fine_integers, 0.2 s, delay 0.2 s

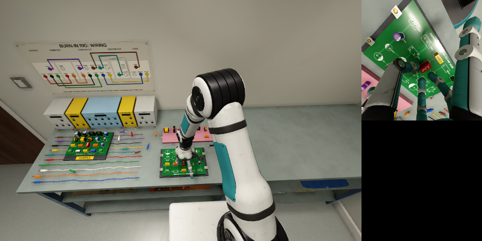R 462 143 65, 0 0 -100, 2 100 0, 29, tips 0 -23 147, 110 -36 131, 13 18 147, -13 18 147, -111 -36 130. Base. Camera 20 185 921, 66 -3 -75, -4 -100 0
46217,14268,6535,313,31410,-53,2893,0,-2270,14665,11037,-3592,13144,1344,1798,14669,-1310,1798,14666,-11149,-3631,13048,0,0,0

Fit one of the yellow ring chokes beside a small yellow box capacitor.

52396,6226,7875,320,31431,-66,2939,0,-2325,14588,11167,-3657,13012,1287,1781,14685,-1322,1788,14592,-11265,-3680,12931,-5,9,-1
